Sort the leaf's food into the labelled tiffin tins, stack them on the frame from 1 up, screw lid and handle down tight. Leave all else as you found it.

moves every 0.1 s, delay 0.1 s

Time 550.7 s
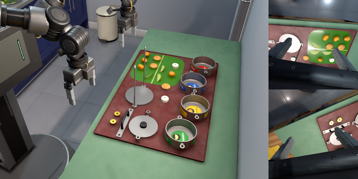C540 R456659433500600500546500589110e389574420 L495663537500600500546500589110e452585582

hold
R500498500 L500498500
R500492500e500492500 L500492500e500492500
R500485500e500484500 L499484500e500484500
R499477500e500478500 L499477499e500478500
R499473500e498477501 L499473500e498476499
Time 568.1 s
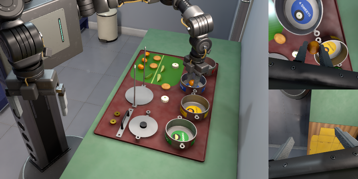C540 R440629378500600500600500502110e378546369 L571693484500600500558500418030e541603533

L514509461500493499500
L509510475499495499500
L505507489
hold
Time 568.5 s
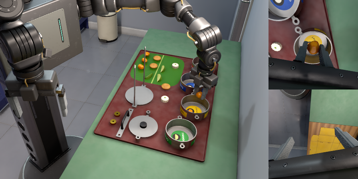C540 R440629378500600500600500502110e378546369 L575697472500600500564500423030e540607519

L500499500500500500500
hold
hold
L501507500
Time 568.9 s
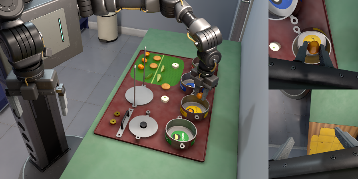C540 R440629378500600500600500502110e378546369 L575697472500600500564500423030e540607518

L501515501
L500525501
L500529500
L500528500
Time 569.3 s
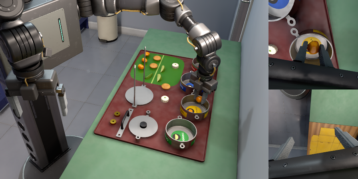C540 R440629379500600500600500502110e378546369 L576705472500600500564500423030e540613517

L501522500
L500515500
L500509500500499500508
L500504500
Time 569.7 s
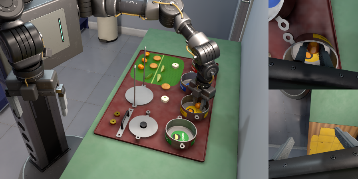C540 R440629378500600500600500502110e378546369 L576712472500600500564500423030e540618515

hold
hold
hold
hold
L499489500
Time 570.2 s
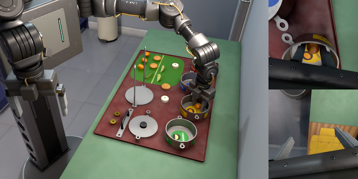C540 R440629378500600500600500502110e378546369 L576713472500600500565500424038e540618515

L499478500
L498470504500495500500e502477510
L495469510500488500500e502477517
L492474519500483500500e503483528
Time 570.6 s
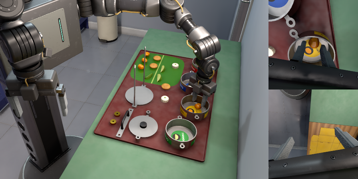C540 R440629378500600500600500502110e378546369 L575702474500600500570500429038e541610520

L488482526500482500500
L486488534500481500500e501488541
L484491538500480500500e499488544
L481495541500480501500
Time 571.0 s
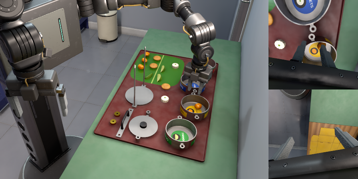C540 R440629378500600500600500502110e377547369 L570697486501600500587499450038e541606536

L480496543500480501500
L479499546501480501500
L479501548501481500500
L478502549500481500500
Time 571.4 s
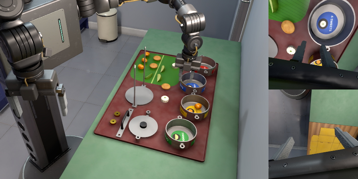C540 R440629378500600500600500502110e377547369 L561696505501600500597500476038e539607557

L476502551500480501500
L475502551500480501500e480505551
L474503552500481500500e476504550
L472503552500482500500e471508553
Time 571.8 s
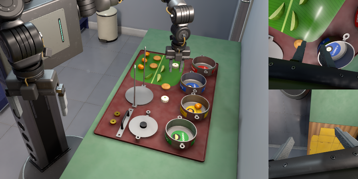C540 R440629379500600500600500502110e378546369 L551697526501600500600499504038e531609579

L470503552500483500500
L469503550500486501500
L468503548501488501500
L468503541501491501500
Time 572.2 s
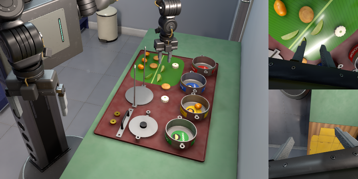C540 R440629379500600500600500502110e378546369 L539698546500600500597500525038e516615599

Re500499500 L470502533500495500500e467507531
L470502530500497500500
L466504533e463497529
L465507532e461493527
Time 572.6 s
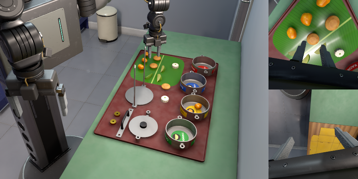C540 R440629378500600500600500502110e378546369 L526699560500600500595500530038e501617612

Re501499499 L471510526e470488519
L482511516e482489509
L492508507e492494505
hold
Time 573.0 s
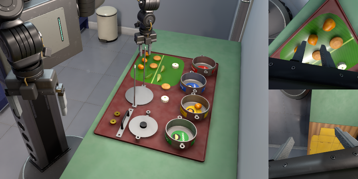C540 R440629379500600500600500502110e378546369 L517703568500600500595500530038e492613617

hold
hold
L499501501500501500505
L499506501500505500500
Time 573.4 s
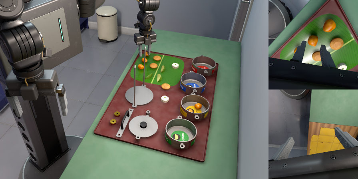C540 R440629379500600500600500502110e378546369 L518703568500600500595500530038e492613617

L499512500500508500500e505494497
L499518500500509500500e509496494
L499521500500508500497
L499519500
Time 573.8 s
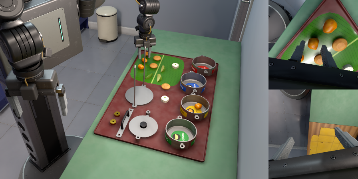C540 R440629378500600500600500502110e378546369 L517710568500600500598500519043e495612616

L500515500
hold
L500503500500500500497
hold
